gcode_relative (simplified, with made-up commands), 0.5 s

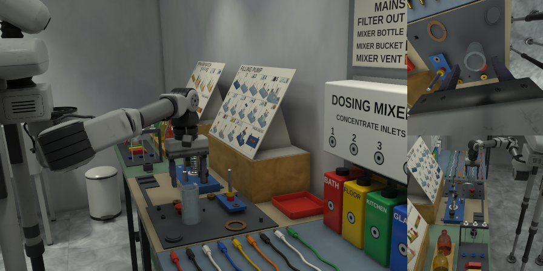R 576 -143 122, 0 0 -100, -100 1 0, 72. Base. Camera 315 -1135 485, 29 93 -23, 95 -31 -5

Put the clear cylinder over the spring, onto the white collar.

G91 G1 X-0.6 Y-0.8 Z-19.1 A0.0 B0.0 C0.0 S62.0
